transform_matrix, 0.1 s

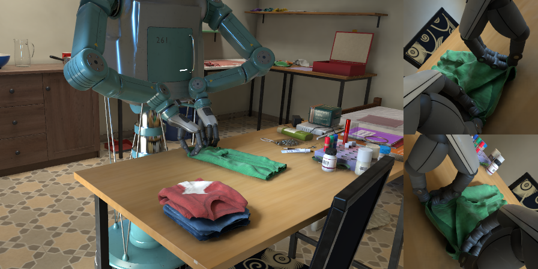R 299 -39 16, 4 4 -100, 84 54 6, 1, tips 17 43 120, 21 58 123, 4 60 123. L 273 65 16, 5 -1 -100, -98 17 -5, 2, tips 16 -43 120, 20 -58 123, 4 -61 123. Base. Camera 1246 -840 440, -71 64 -28, 66 75 4
right matrix: -0.546 0.837 0.044 0.299 0.838 0.544 0.036 -0.039 0.006 0.056 -0.998 0.016; gripper: 0.001; thumb: 0.017 0.043 0.120; index: 0.021 0.058 0.123; middle: 0.004 0.060 0.123
left matrix: -0.172 -0.984 0.050 0.273 -0.985 0.171 -0.013 0.065 0.004 -0.052 -0.999 0.016; gripper: 0.002; thumb: 0.016 -0.043 0.120; index: 0.020 -0.058 0.123; middle: 0.004 -0.061 0.123
base: 0.000 0.000 0.000

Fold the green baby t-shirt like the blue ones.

right matrix: -0.545 0.837 0.043 0.301 0.838 0.544 0.035 -0.038 0.006 0.055 -0.998 0.015; gripper: 0.000; thumb: 0.017 0.048 0.119; index: 0.021 0.052 0.121; middle: 0.004 0.058 0.123
left matrix: -0.171 -0.984 0.050 0.275 -0.985 0.171 -0.012 0.066 0.003 -0.051 -0.999 0.015; gripper: 0.000; thumb: 0.017 -0.056 0.115; index: 0.020 -0.047 0.119; middle: 0.004 -0.058 0.122
